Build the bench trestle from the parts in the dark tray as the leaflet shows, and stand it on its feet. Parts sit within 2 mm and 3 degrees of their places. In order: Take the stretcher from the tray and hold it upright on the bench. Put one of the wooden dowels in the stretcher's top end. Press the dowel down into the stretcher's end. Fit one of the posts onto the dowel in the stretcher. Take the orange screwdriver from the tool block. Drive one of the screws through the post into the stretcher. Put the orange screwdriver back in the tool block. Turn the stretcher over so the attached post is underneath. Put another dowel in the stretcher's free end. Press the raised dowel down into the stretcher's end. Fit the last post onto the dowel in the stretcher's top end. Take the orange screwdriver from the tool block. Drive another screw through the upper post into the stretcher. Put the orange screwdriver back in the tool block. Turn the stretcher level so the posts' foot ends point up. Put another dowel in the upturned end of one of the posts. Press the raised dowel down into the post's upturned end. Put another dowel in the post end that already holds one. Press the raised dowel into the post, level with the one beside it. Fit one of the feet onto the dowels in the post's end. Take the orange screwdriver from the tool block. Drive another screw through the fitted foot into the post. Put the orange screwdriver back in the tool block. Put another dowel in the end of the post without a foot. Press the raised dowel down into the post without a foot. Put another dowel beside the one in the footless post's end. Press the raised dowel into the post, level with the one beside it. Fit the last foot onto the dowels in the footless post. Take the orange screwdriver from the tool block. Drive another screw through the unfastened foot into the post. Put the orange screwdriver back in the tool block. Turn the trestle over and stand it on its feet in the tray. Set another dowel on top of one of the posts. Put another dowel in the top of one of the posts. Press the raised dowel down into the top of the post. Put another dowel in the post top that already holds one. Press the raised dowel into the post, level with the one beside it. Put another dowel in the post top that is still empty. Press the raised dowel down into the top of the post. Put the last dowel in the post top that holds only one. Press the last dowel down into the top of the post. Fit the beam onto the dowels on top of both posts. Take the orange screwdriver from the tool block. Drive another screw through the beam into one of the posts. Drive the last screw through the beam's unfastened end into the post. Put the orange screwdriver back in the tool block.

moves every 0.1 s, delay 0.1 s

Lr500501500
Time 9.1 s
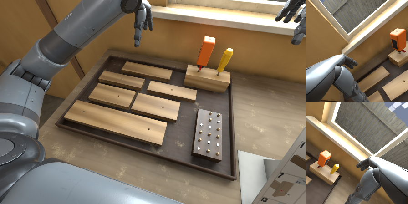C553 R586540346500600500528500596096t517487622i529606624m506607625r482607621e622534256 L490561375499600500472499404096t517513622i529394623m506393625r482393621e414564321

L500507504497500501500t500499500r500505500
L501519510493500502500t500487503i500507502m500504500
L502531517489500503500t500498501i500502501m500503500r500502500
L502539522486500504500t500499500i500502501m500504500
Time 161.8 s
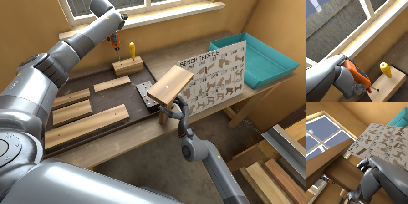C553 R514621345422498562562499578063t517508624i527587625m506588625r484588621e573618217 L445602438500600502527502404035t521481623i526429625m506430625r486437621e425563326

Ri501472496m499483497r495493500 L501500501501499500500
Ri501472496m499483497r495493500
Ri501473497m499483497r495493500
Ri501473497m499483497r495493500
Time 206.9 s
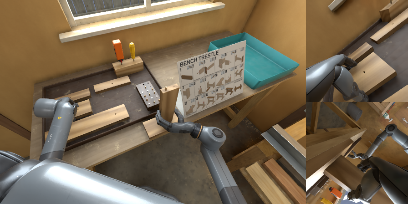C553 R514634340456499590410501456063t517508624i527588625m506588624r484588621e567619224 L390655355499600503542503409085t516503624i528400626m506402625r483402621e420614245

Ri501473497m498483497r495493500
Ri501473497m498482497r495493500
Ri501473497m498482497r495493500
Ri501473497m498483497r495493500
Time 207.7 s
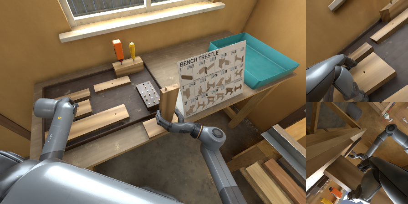C553 R514634340456499590410501456063t517508624i527588625m506588624r484588621e567619224 L390655355499600503542503409085t516503624i528400626m506402625r483402621e420614245

Ri501473497m498482497r495493500 L499500501e463480493
Ri501473497m498483497r495493500 L499500501500499500500e460475495
Ri501473497m498483497r495493500 Le462473497
Ri501473497m498483497r495493500 Le464471500
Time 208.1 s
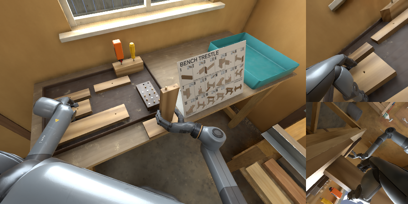C553 R515634340456499590410501456063t517508624i527588625m506588624r484588621e567619224 L390655356499600503543503410085t516503624i528400626m506402625r483402621e407607243

Ri501473497m498483497r495493500 L500499500e466469503
Ri501473497m498483497r495493500 Lt505449494i498526503r500509501e468467505
Ri501473497m498483497r495493500 L499499501e471466508
Ri501473497m498483497r495493500 Le473465511
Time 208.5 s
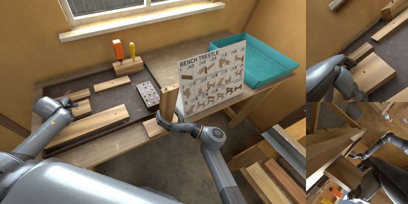C553 R515634340456499590410501456063t517508624i527588625m506588624r484588621e567619224 L391655355499600503543503410085t516503624i528400625m506402625r483402621e392593244

Ri501473497m498483497r495493500 Le476464513
Ri501473497m498483497r495493500 L500498501500500501500e479464515
Ri501473497m498483497r495493500 Le483466517
Ri501473497m498483497r495493500 L500496501e489475512
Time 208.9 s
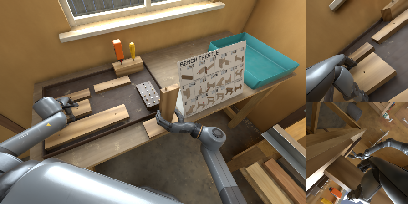C553 R515634340456499590410501456063t517508624i527587625m506588624r484588621e567619224 L390655356499600503543503410085t517502624i528400625m506402625r483402621e382578249

Ri501473497m498483497r495493500 L500494500e494485504
Ri501473497m498483497r495493500 L501489500
Ri501473497m498483497r495493500 L500484501
Ri501473497m498483497r495493500 L500476501
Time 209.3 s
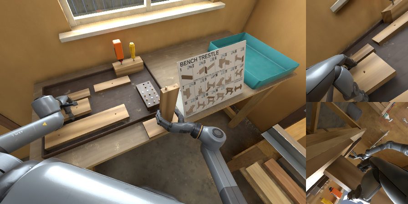C553 R515634340456499590410501456063t517508624i527588625m506588624r484588621e567619224 L391652355499600502543503410085t517502624i528400625m506402625r483402621e378571252

Ri501473497m498483497r495493500 L501470501t503449494i499526503r500509501
Ri501473497m498483497r495493500 L508472505
Rt506548487i501473497m498483497r495493500 L519476511e497489512
Ri501473497m498483497r495493500 L529475518500501500500i499526503r500509501e498491520
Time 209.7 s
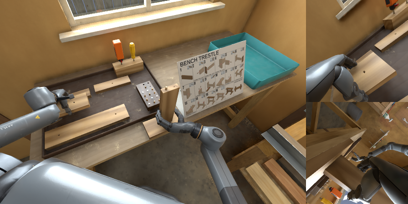C553 R515634340456499590410501456063t517508624i527587625m506588624r484588621e567619224 L393641357499600502543503410085t517502624i528400625m506402625r483402621e376564252

Ri501473497m498483497r495493500 L536470522i499526503r500509501e500494527
Ri501473497m498483497r495493500 L539468522i499526503r500509501e501494530
Ri501473497m498483497r495493500 L540467522t502449494i499525503r500509501e502492532
Ri501473497m498483497r495493500 L539467521i499525503r500509501
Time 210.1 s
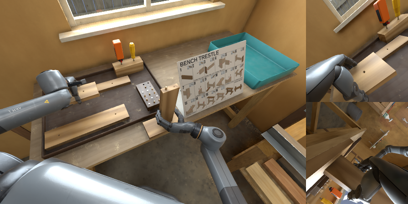C553 R515633340456499590410501456063t517508624i527588625m506588624r484588621e567619224 L408629366499600502542503409085t517502624i528400625m506402625r483402621e376561262

Ri501473497m498483497r495493500 L539466520i499525503r500509501
Ri501473497m498483497r495493500 L540465517500501499500i499525503r500509501
Ri501473497m498483497r495493500 L540464515i499525503r500509501
Ri501473497m498482497r495493500 L540462512i499525503r500509501
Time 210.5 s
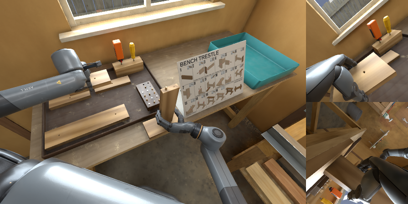C553 R515634340456499590410501456063t517508624i527588625m506588624r484588621e567619224 L425614373499600503542503409085t516502624i528400625m506402625r483402621e379559277

Ri501473497m498483497r495493500 L540461510i499525503r500509501
Ri501473497m498483497r495493500 L539461507500501500500t504450494i499525503r500509501
Ri501473497m498483497r495493500 L539460505i499525503r500509501e516498532
Ri501473497m498483497r495493500 L538460502i499525503r500509501e516493531
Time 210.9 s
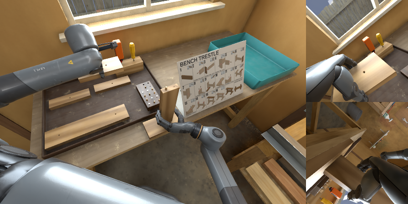C553 R515634340456499590410501456063t517508624i527588625m506588624r484588621e567619224 L439600377499600503542503409085t516502624i528400625m506402625r483402621e384561290

Ri501473497m498483497r495493500 L538460499500501499500i499525503r500509501
Ri501473497m498483497r495493500 L540462496i499525503r500509501
Ri501473497m498482497r495493500 L542464494i499525503r500509501e525497532
Ri501473497m498483497r495493500 L544469490i499525503r500509501e525484531
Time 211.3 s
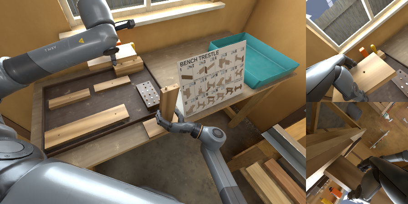C553 R515633340456499590410501456063t517508624i527587625m506588624r484588621e567619224 L458581376499600503541503409085t516502624i528400625m506402625r483402621e393559304

Ri501473497m498483497r495493500 L546473485500501500500i499525503r500509501e524476528
Ri501473497m498483497r495493500 L547481480i499525503r500509501e524473525
Ri501473497m498482497r495493500 L547488477i499525503r500509501e524474522
Ri501473497m498482497r495493500 L546496474i499525503r500509501e526475521
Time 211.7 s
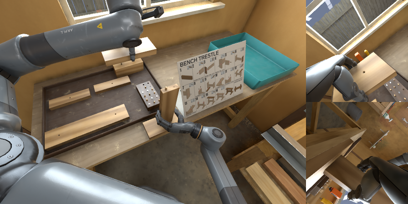C553 R514634340456499590410501456063t517508624i527588625m506588624r484588621e567619224 L478572369499600503541503409085t516502624i528400625m506402625r483402621e404551317

Ri501473497m498483497r495493500 L546502471i499525503r500509501e528476519
Ri501473497m498483497r495493500 L545506469499501500500i499525503r500509501e531479518
Rt507548487i501473497m498482497r495493500 L543507469i499525503r500509501e533478516
Ri501473497m498482497r495493500 L535506475i499525503r500509501e528478511
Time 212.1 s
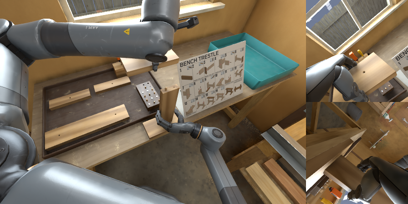C553 R514634340456499590410501456063t517508624i527588625m506588624r484588621e567619224 L495574358499600503541503409085t516502624i528400625m506402625r483402621e417541326

Ri501473497m498483497r495493500 L524503484500501499500i499525503r500509501e520483506
Ri501473497m498483497r495493500 L512501492i499525503r500509501e510488502
Ri501472497m498482497r495493500 L505500497i499525503r500509501e504490500
Ri501472497m498482497r495493500 L502500499i499525503r500509501e502493499
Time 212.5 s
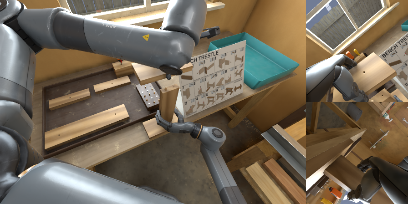C553 R514634340456499590410501456063t517508624i527588625m506588624r484588621e567619224 L506575350499600503540503408085t516502624i528400625m506402625r483402621e426533329

Ri501473497m498483497r495493500 Li499525503r500509501
Ri501473496m498483497r495493500 Li499525503r500509501
Ri501472496m498483497r495493500 Li499525503r500509501
Ri501472497m498482497r495493500 Li499525503r500509501
Ri501473497m498483497r495493500 Li499525503r500509501
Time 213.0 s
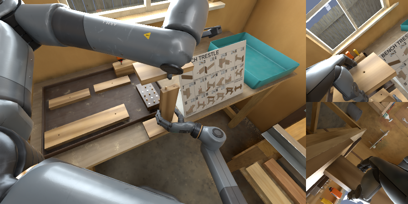C553 R514633340456499590410501456063t517508624i527587625m506588624r484588621e567619224 L507575350500600503540503408085t516502624i528400625m506402625r483402621e426531329

Ri501473497m498483497r495493500 L500500500i499525503r500509501
Ri501473497m498483497r495493500 L502502494500499500500i499524503r500509501e503497501
Ri501473497m498483497r495493500 L505505487t504450494i499524503r500509501e507491501
Ri501473497m498483497r495493500 L508507483501499500500i499525503r500509501e510487501
Ri501473497m498483497r495493500 L508508482501499500500i499525503r500509501e511484500
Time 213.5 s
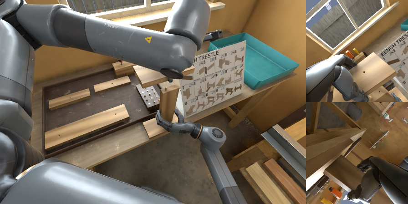C553 R515634340456499590410501456063t517508624i527588625m506588624r484588621e567619223 L508577347500600503541502409085t516502624i528400625m506402625r483402621e428530329

Ri501473497m498483497r495493500 L507507483500499500500i499525503r500509501e511484499
Ri501473497m498483497r495493500 L506508486500499500500i499524503r500509501e511486499
Ri501473497m498483497r495493500 L504509491i499524503r500509501e509489499
Ri501473497m498483497r495493500 L501509497i499524503r500509501e504493499
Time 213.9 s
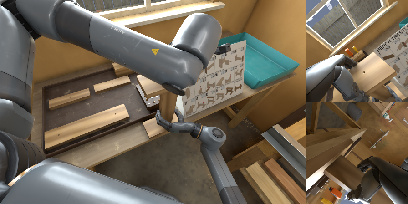C553 R514633340456499590410501456063t517508624i527588625m506588624r484588621e567619224 L511580340500600504542504409085t517502624i528400625m506402625r483402621e432524329

Ri501473497m498483497r495493500 L500507500i499524503r500510501e501494499
Ri501473497m498483497r495493500 L500504501i499524503r500510501e502493498
Ri501473497m498483497r495493500 L500501501i499524503r500510501
Ri501473497m498483497r495493500 L500501501i499524503r500509501
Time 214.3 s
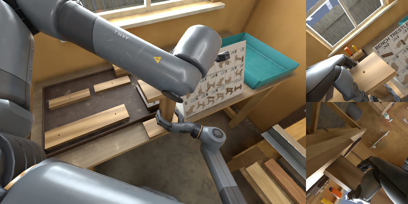C553 R514634340456499590410501456063t517508624i527588625m506588624r484588621e567619224 L511583339500600504542503409085t517502624i528400625m506402625r483402621e434521328

Ri501473497m498483497r495493500 L500502500i499524503r500509501
Ri501473497m498483497r495493500 L500503500i499524503r500510501
Ri501473497m498483497r495493500 L500503500i499524503r500510501
Ri501473497m498483497r495493500 L500504501i499524503r500510501
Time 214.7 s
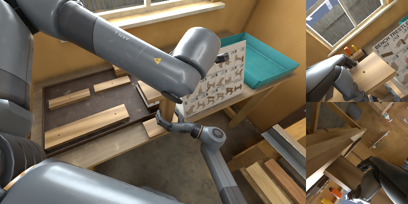C553 R514634340456499590410501456063t517508624i527588625m506588624r484588621e567619224 L511585339500600504542503409085t517502624i528400625m506402625r483402621e434521328

Ri501473497m498483497r495493500 L500504501i499524503r500510501
Ri501473497m498483497r495493500 L500504500i500524503r500510501
Rt506548487i501473497m498483497r495493500 L500504500i500524503r500509501
Ri501473497m498483497r495493500 L500503501i500524503r500509501
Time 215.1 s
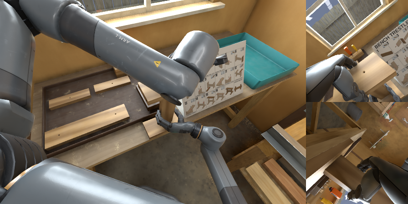C553 R515634340456499590410501456063t517508624i527587625m506588624r484588621e567619224 L511586339500600504542503409085t517502624i528400625m506402625r483402621e434522329

Ri501473497m498483497r495493500 Li500524503r500510501
Ri501473497m498483497r495493500 Li500524503r500510501
Ri501473497m498483497r495493500 Li500524503r499509501
Ri501473497m498483497r495493500 Li500524503r499509501
Ri501473497m498483497r495493500 Li500524503r499510501
Ri501473497m498483497r495493500 L500503501i500524503r499510501
Ri501473497m498483497r495493500 L500505501i500524503r499510501
Ri501473497m498483497r495493500 L500507501i500524503r499509501
Ri501473497m498483497r495493500 L500509501i500524503r499509501
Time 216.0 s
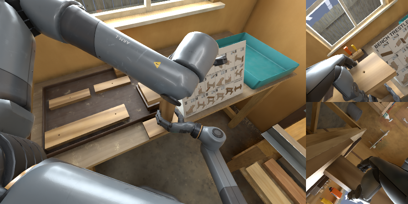C553 R515634340456499590410501456063t517508624i527587625m506588624r484588621e567619224 L511586339500600504542503409085t517502624i528400625m506402625r483402621e434522329

Ri501473497m498483497r495493500 L500510501i500524503m499518500r499510501
Ri501473497m498483497r495493500 L500511501i500524503m499518500r499510501
Ri501473497m498483497r495493499 L500513501i500524503m499518500r499510501
Ri501473497m498483497r495493499 L500514501i500524503m499518499r499510501
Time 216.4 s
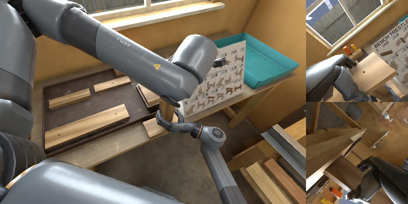C553 R515634341456499590410501456063t517508624i527587625m506588624r484588621e567619224 L511588339500600504542503409085t517502624i528400625m506402625r483402621e434523330

Ri501473497m498483497r495493500 L500515501t503448494i498527503m500516499r500507501
Ri501473497m498483497r495493500 L500516501
Ri501473497m498483497r495493500 L499515501
Ri501473497m498483497r495493500
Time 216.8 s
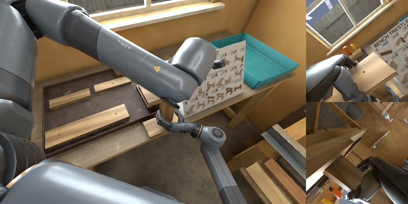C553 R515634341457499590410501457063t517508624i527587625m506588624r484588621e567619225 L512589340501600504542504409085t516502624i528400625m506402625r483402621e435524330

Ri501473497m498483497r495493500 L499514501499500501500
Ri501473497m498483497r495493500
Ri501473497m498483497r495493500
Ri501473497m498483497r495493500
Ri501473497m498483497r495493500
Ri501473497m498483497r495493500 L499509501
Ri501473497m498483497r495493500 L499503501t503456497i498523503m500514500r500506501
Ri501473497m498483497r495493500 L499501501t501481501i499510502m500506500r500503500
Ri501473497m498483497r495493500 Lt500501500i500499500m500499500r500499500
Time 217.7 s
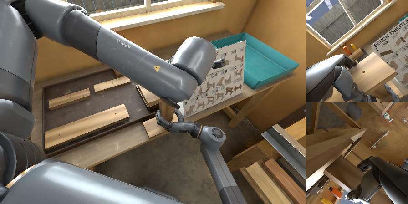C553 R514634341456499590410501456063t517508624i527588625m506588624r484588621e567619224 L511589339500600504542503410085t515502624i528400625m506402624r483401621e434523330

Ri501473497m498483497r495493500 Lt500501500
Ri501473497m498483497r495493500 Lt500501500i500499499m500498500r500498500
Ri501473497m498483497r495493500 Lt500501501i500499500m500498500r500498500
Ri501473497m498483497r495493500 Lt500503500m500495500r500495500
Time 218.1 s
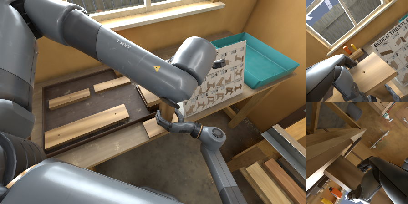C553 R514634340456499590410501456063t517508624i527588625m506588624r484588621e567619224 L511589339500600504542503409091t515506623i529397625m506400624r483399621e434523329

Ri501473497m498483497r495493500 Lt501505499i500497499
Ri501473497m498483497r495493500 Lt501504499i500496499
Ri501473497m498483497r495493500 Lt501503499
Ri501473497m498483497r495493500 Lt501501500i500498499
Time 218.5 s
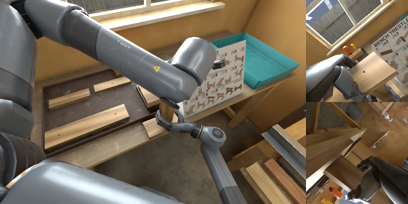C553 R514634340456499590410501456063t517508624i527588625m506588624r484588621e567619224 L511589339500600504542503409096t516511622i529395624m506395624r482395621e434524329

Ri501473497m498483497r495493500
Ri501473497m498483497r495493500 Li500501500
Ri501473497m498483497r495493500 Li500502501
Ri501473497m498483497r495493500
Ri501473497m498483497r495493500 L500495501
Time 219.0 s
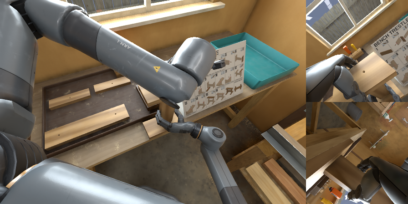C553 R514634340456499590410501456063t517508624i527588625m506588624r484588621e567619224 L511589339500600504542503409096t517512622i529394623m506395624r482395621e434524329

Ri501473497m498483497r495493500 L500489501
Ri501473497m498483497r495493500 L501481500e499484495
Ri501473497m498483497r495493500 L501474500e499473491
Ri501473497m498483497r495493500 L500471500e498475490
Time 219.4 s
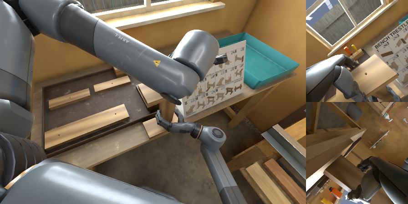C553 R515634340456499590410501456063t517508624i527587625m506588624r484588621e567619224 L511584339500600504542503409096t517511622i529395624m506395624r482395621e434520328

Ri501473497m498483497r495493500 L499475501t500499500i500501500m500502500r500502500e496484492
Ri501473497m498483497r495493500 L493485512t500494501i499507501m500508500r501508500
Ri501473497m498483497r495493500 L484496527t500490501i499512500m500513500r501512500
Ri501473497m498482497r495493500 L475502540t500486501i499512500m500513500r501512500
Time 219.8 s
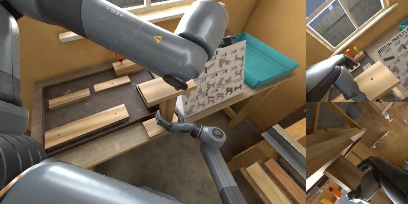C553 R514633340456499590410501456063t517508624i527588625m506588624r484588621e567619224 L510574341500600504542503409094t517509623i529398625m506398624r482398621e431513325

Ri501473497m498482497r495493500 L469504548499500500500t500487500i499511500m500511500r501511500
Ri501473497m498483497r495493500 L467505551t500491501i500504501m500503500
Ri501473497m498483497r495493500 L467505552t500499500i500501500m500501500r500501500e476507491
Ri501473497m498483497r495493500 L468506552t500493500i500503500m500502500r500501500e481506492
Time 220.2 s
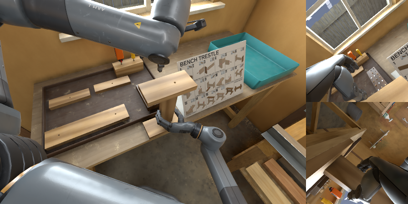C553 R515634340456499590410501456063t517508624i527587625m506588624r484588621e567619224 L498575360500600502542502409065t517494624i527412625m506412624r484412621e419517321

Ri501473497m498483497r495493500 L467508552500500500500t501476497i499513499m500507499r500501500e486507494
Ri501473497m498483497r495493500 L467510551t500502500i500500499m500501500r500501500
Ri501473497m498483497r495493500 L467510551t500506500i500498500m500501501r500502500
Ri501473497m498483497r495493500 L468511551500499500500t499512500m500498501r500501500
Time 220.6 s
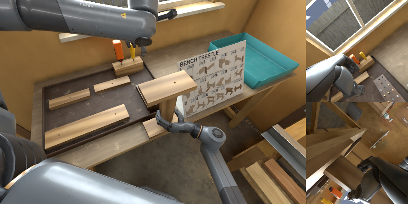C553 R514634340456499590410501456063t517508624i527588625m506588624r484588621e567619224 L484579382500600501542501409046t517480623i527420625m506416624r484413621e412520319

Ri501473497m498483497r495493500 L468512551
Ri501473497m498483497r495493500 L469514551e504508505
Ri501473497m498483497r495493500 L469515550e507508507
Ri501473497m498483497r495493500 L469516550i500499500e510510509
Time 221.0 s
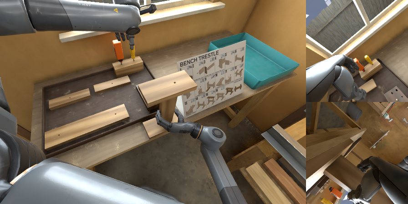C553 R515634340456499590410501456063t517508624i527588625m506588624r484588621e567619224 L469584403499600500543500410061t517492623i527415625m506414625r484414621e412524320

Rt507548487i501473497m498483497r495493500 L469518549500500500500
Ri501473497m498483497r495493500 L470518549
Ri501473497m498483497r495493500 L471518549
Ri501473497m498483497r495493500 L477515540
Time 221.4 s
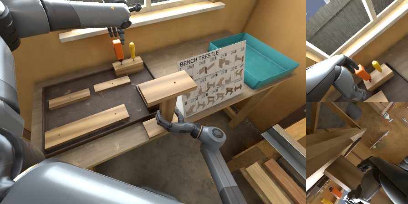C553 R515634340456499590410501456063t517508624i527588625m506588624r484588621e567619224 L455591424499600499543499410062t517492623i527414625m506414625r484414621e418530325

Ri501473497m498483497r495493500 L485511527
Ri501473497m498483497r495493500 L492506515501500500500
Ri501473497m498483497r495493500 L497503507
Ri501473497m498483497r495493500 L500501503
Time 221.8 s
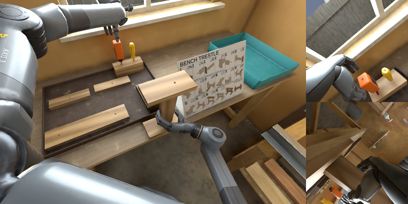C553 R514634340456499590410501456063t517508624i527588625m506588624r484588621e567619223 L447596437499600499543499410062t517492623i527414625m506414625r484414621e427536329

Ri501473497m498483497r495493500
Ri501473497m498483497r495493500
Ri501473497m498483497r495493500
Ri501473497m498483497r495493500
Ri501473497m498483497r495493500
Ri501473497m498483497r495493500 L500501501
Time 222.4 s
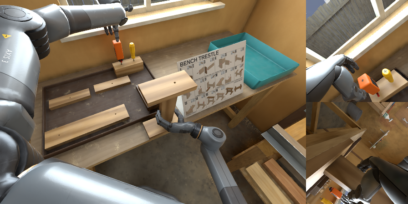C553 R514634340456499590410501456063t517508624i527588625m506588624r484588621e567619224 L447596438499600500543500410062t517492623i527414625m506414625r484414621e427537330

Ri501473497m498483497r495493500 L500506502499501500500
Ri501473497m498483497r495493500 L499513503498502500500
Ri501473497m498483497r495493500 L499520503498502499500
Ri501473497m498483497r495493500 L499525503498502499500
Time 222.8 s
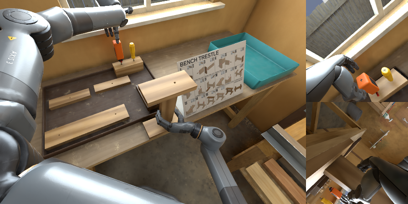C553 R514634340456499590410501456063t517508624i527588625m506588624r484588621e567619224 L447600438500600498541498409062t517492623i527414625m506414625r484414621e428538330

Ri501473497m498483497r495493500 L499529502
Ri501473497m498483497r495493500 L500531501500501500500e505513502
Ri501473497m498483497r495493500 L500533499e504512502
Ri501473497m498483497r495493500 L500532499
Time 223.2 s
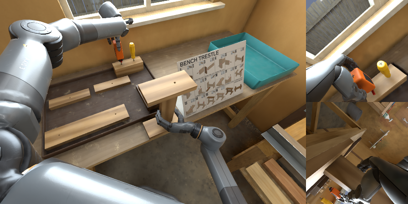C553 R514634340456499590410501456063t517508624i527588625m506588624r484588621e567619224 L447612439500600497539497408062t517492623i527414625m506414625r484414621e431544331

Ri501473497m498483497r495493500 L500527500
Rt506548487i501473497m498483497r495493500 L500519500
Ri501473497m498483497r495493500 L501511500
Ri501473497m498483497r495493500
